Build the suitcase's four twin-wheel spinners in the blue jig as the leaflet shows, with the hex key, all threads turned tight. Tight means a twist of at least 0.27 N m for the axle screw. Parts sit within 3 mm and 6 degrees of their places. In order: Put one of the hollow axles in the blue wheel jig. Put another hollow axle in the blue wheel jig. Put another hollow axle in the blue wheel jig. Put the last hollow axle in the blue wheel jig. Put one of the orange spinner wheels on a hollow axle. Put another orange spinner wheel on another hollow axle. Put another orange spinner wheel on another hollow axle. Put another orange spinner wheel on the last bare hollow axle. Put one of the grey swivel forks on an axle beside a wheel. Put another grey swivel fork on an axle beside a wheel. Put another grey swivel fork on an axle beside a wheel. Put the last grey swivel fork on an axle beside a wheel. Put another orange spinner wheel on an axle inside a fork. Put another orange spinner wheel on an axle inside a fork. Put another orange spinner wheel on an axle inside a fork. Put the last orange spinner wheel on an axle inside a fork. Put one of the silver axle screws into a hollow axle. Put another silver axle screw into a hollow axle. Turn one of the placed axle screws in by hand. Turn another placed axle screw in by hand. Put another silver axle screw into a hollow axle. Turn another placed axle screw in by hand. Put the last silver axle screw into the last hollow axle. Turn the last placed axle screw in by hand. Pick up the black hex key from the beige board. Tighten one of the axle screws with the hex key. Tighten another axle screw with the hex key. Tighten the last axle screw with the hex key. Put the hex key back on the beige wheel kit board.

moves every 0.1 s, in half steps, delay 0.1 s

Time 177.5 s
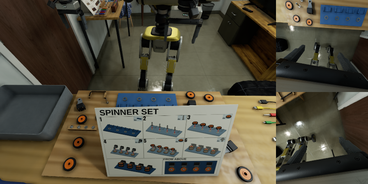C550 R406581440500600500402500521110e413528511 L542576386500600500402500521110e613529396

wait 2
R501502499
R503506500498502496500e497510500
R506512497497504494500e494518503
R508516497498506493500e493522502
R511520494497506492500e493526502
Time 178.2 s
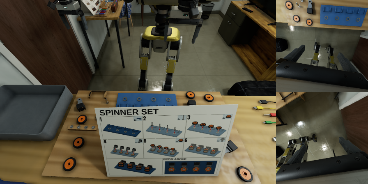C550 R406582439502600499403503523110e412530512 L542576386500600500402500520110e613529396

R514522491497506489500e492532500
R518524487497504489500e488538495
R525526482498504487500e487542491
R529526478497504486500e488540486
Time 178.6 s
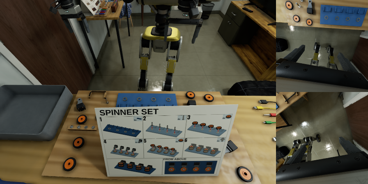C550 R409586438510599496404510526110e411536511 L542576386500600500402500520110e613529396

R533524473497502486500e488540481
R538522467498500487500e486538471
R542520463498500490500e484536464
R544516462500498492500e487532458
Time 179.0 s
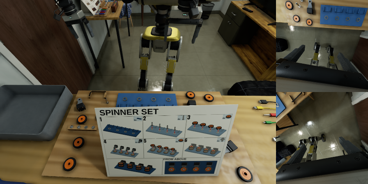C550 R416592432519598494406520528110e408545507 L542576386500600500402500520110e613529396

R545510460500496494500
R547506461501494496500
R547502461501494499500e491514448
R542496463501494501500e494498448 Le499496501
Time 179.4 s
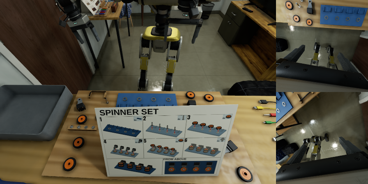C550 R426594424524597495406524525110e405551497 L542576386500600500402500520110e613529396

R538492465502494507500e498490446
R537486463502494510500e498480443 Le499500501
R530484468503494511500e501474452
R522486477502496513500e504474457
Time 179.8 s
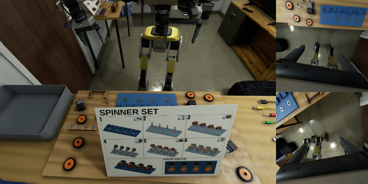C550 R434593416520598498404520521110e405549486 L542576386500600500402500520110e613528397

R516484480502498513500e503474467
R512484484501498514500e506468470
R507484487501498514500e506470476
R504484490502500513500e506472479
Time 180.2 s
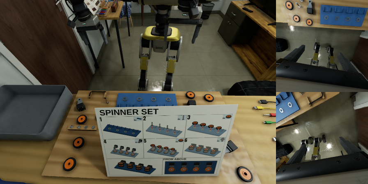C550 R438590411511599500403511520110e406543478 L542576386500600500402500520110e613528397

R500486492500502511500e506474484
R500488492499502510500e505478488
R500492494499500507500e504486493
R500494497e504490493
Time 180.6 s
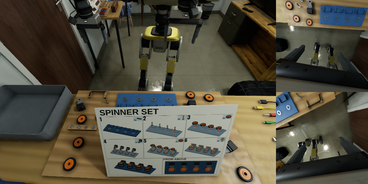C550 R438587409502600500402502520110e407538475 L542576386500600500402500520110e613528397

R500496500501500501500
hold
hold
hold
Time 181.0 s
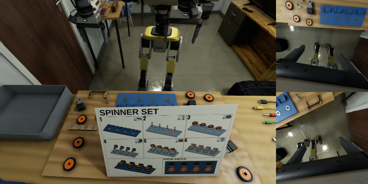C550 R438586409500600500402500520110e407536474 L542576386500600500402500520110e613528397

L514504497
L532508495
L565514489
L593520485
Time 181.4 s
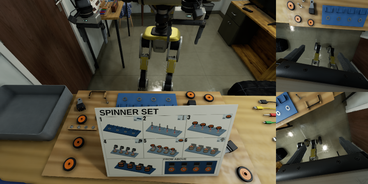C550 R438586409500600500402500520110e407536474 L546577386500600500402500521110e616529397

L615526481
L624528478
L618528478
L604524482
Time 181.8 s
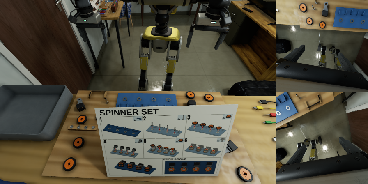C550 R439586409500600500402500520110e407536474 L571583381500600500402500520110e635537407

L577518487
L548510493
L521504495
hold
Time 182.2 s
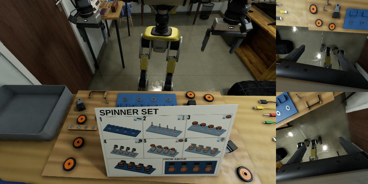C550 R439586409500600500402500520110e407536474 L585586379500600500402500521110e645542417

hold
hold
B503500496
B513500484
R499502499 B528499467
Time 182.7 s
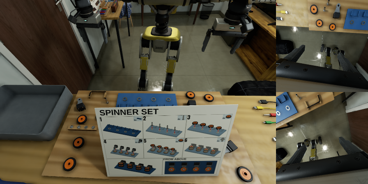C550 R438586409500600500402500520110e407536474 L585586378500600500402500521110e645542416

R497504497 L496502496 B541498451
B551497440
R497502500 L496500499 B556497434
B557497432
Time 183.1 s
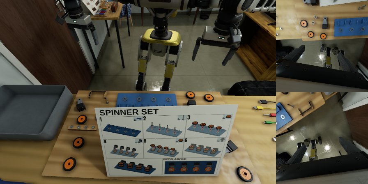C550 R425586408500600500406500533110e402537476 L566586358500600500406500533110e631542387

B554497435
B547497443
B536498456
B522499472
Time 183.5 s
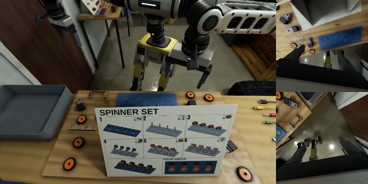C550 R404586408500600500414500550110e396537480 L533586332500600500414500551110e603542349

L506498503 B509500490
R504496501 B503500508
L504500501 B504500523
R501500496 L501502499 B508500537
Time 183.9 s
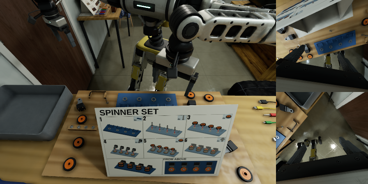C550 R399586408500600500416500554110e394537480 L526586327500600500416500554110e595542341

B512501549
R500500497 L503500500 B515501560
L503500500500498500500 B517501568
R501500499 B518501573
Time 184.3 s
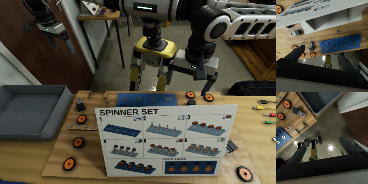C550 R404586388500600500409500542110e388536458 L540586325500600500409500542110e607542349

B519501575
R501500499 B519501574
B517501569
B515501562
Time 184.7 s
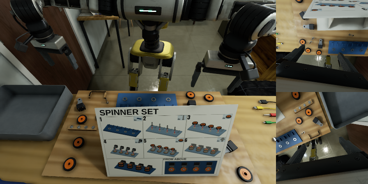C550 R416586357500600501402500521110e385536422 L562586326500600500402500520110e623542363

B512501552
R499500501 B510501540
B506500526
R497500503 L497500500 B503500511
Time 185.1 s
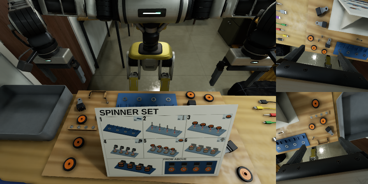C550 R429586337500600501400500505110e388536396 L578586329500600500400500505110e632542376

L497498500500502500500
hold
R500500500
hold
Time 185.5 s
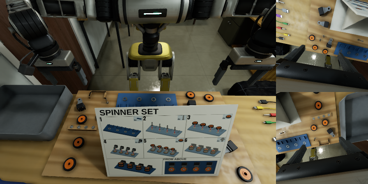C550 R430586335500600500400500503110e388536393 L580586330500600500400500504110e633542377

hold
R508498500500490500500 L500506500500500500460
R521494498500478500500 L500512500500500500460
R541488491500458500500 L499526499500500500460
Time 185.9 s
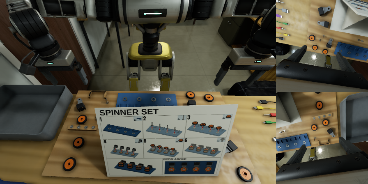C550 R431586335500600500400500498110e388536393 L580587330500600500400500504083e633542377

R557484485500438500500 L499538499500500500464
R573480475501420499500 L500550497
R582476467501410499500e544468435 L498562496
R586474463499404499500e553470431 L497572494
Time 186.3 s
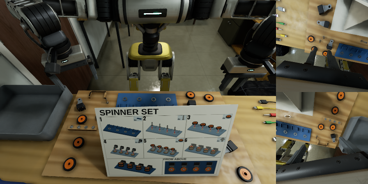C550 R444582331500600501413501451110e393533384 L580595329500600500400500504034e633545377

R586474460499404499500e558472434 L496580496
R585476461500404500500 L496582496
R586474460500404500500 L497582494
R586474460500404497500 L497576494
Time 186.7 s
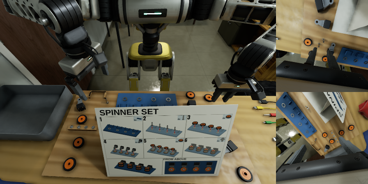C550 R463576322500600501466501406110e406527370 L579612328500600500400500504034e633549376

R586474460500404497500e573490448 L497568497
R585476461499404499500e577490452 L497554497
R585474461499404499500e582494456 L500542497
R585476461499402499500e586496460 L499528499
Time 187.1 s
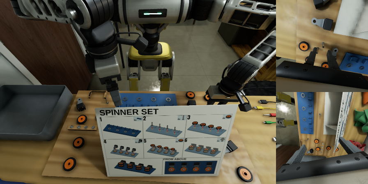C550 R481571314500600502535501406110e422525358 L578626327500600500400500503034e631554374

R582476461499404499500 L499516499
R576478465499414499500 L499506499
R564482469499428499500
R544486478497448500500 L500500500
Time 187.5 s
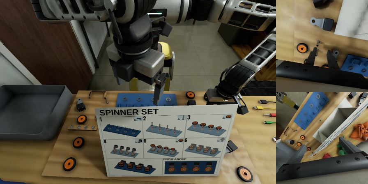C550 R498566306500600502585501448110e441525350 L578629327500600500400500503034e631556373

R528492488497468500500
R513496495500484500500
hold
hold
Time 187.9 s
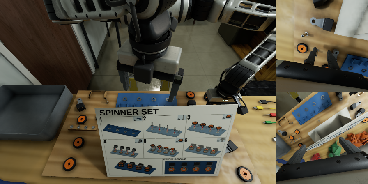C550 R503564304500600502595501467110e449525348 L578629327500600500400500503034e631556373

hold
R492510506500508500460 L500498500
R482522513500518500460 L503494500
R467540527500532500460e442504509 L510492495
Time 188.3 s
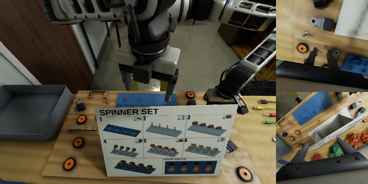C550 R503565304500600501594501465096e448526348 L578629327500600500400500503034e631555373

R453556541499546501464e421512514 L518492489
R440570553499558501500e407520521 L531496485
R432582559500566500500e403528528 L540498480500502500500
R429586562500570500500e405530535 L546502477
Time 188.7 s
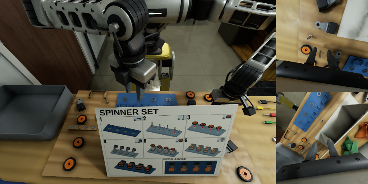C550 R491578314500600500574500433034e433528351 L583628325500600500400500504034e632555374

R430588564500570500500e412532539 L547504476
R430586564500570500500e420530543 L544506478
R430586564500570500500e423532548 L538506483
R429586562500570500500e427536552 L525506488
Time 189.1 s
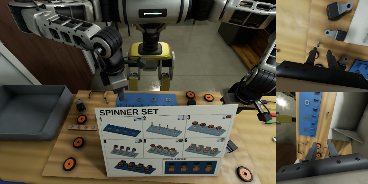C550 R476597327500600499531500405034e414535359 L593628320500600500400500504034e633555377

R429588562501570499500e436538555 L515504492
R429586562501570499500 L507502495
R430584564500568500500
R437576556500562500500
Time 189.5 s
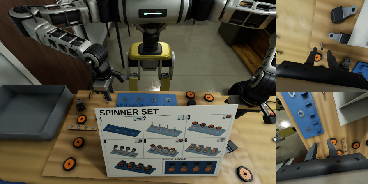C550 R461616341501600499481499402034e400543371 L596629319500600500400500504034e633555377

R447566549500554500500
R462546533501538501500
R475528521501522501500
R489512509500510500500
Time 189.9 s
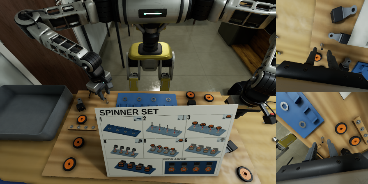C550 R451628350500600499448500414034e391550383 L595629319500600500400500504034e633555377

hold
hold
hold
L500506500
L500512500
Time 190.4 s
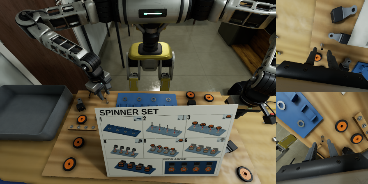C550 R450629351500600499446500416034e390551384 L596629318500600500400500504034e633555377

L500526500
L500538500
L500542500
L500536500
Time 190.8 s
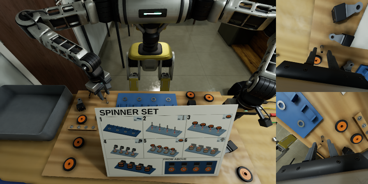C550 R450629350500600499446500416034e390551384 L595636318500600500400500504034e632557376

L500524500
L500514500
hold
hold
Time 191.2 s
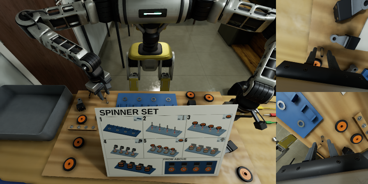C550 R450629350500600499446500416034e390551384 L595640318500600500400500504034e632558375

hold
L500500500499500499466
hold
L500500500500500500500
hold
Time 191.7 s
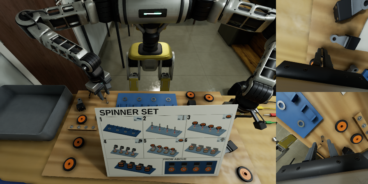C550 R450629350500600499446500416034e390551384 L595640318500600500400500504008e632559375

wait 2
L500496500
L500486500
L500472500
L496454502e504478504
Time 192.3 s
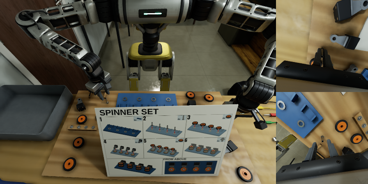C550 R450629350500600499446500416034e390551384 L596639318500600500400500504008e632558375

L485446505
L468450511500502500500
L443464521500504500500
L415482530500506500500
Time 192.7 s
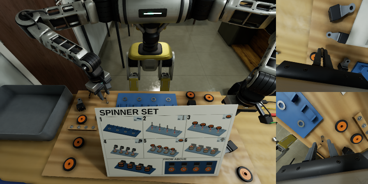C550 R450629350500600499446500416034e390551384 L592629320500600500400500505008e633554376

L397498538503508500500
L390508542501508501500
L389510550500508500500
L390510557500510500500e453510445
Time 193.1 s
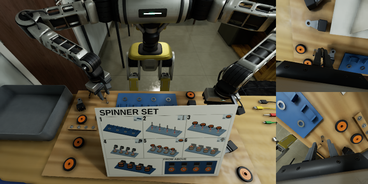C550 R450629350500600499446500416034e390551384 L572627327500600500401500510008e628555369

L395510563501510501500e447510445
L399512570501508501500e443512447
R500500500 L409510569500508500500
L420508562499508501500
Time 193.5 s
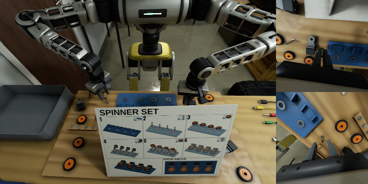C550 R450629350500600499446500416034e390551384 L549630340501600500401501517008e617557357

L438506549
L459504533501502501500
L479502516501502501500
hold
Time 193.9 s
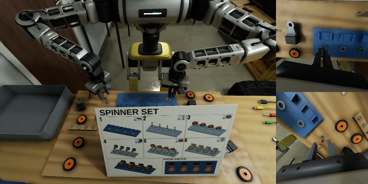C550 R450629350500600499446500416034e390551384 L536631350500600499402500520008e606561350

L499500501
hold
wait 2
R500506500 L500504500500504500500
R499512499 L500508500500508500500
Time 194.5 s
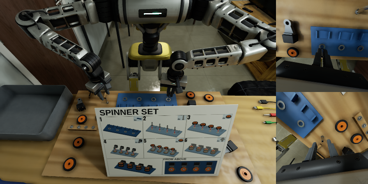C550 R450629350500600499446500416034e390551384 L535631352500600500402500521008e605561349

R499526499501500501500 L500516500500512500500
R499536499 L499520501501516499500
R499542499 L499522501501514499500
R499540499 L500522500500508500500
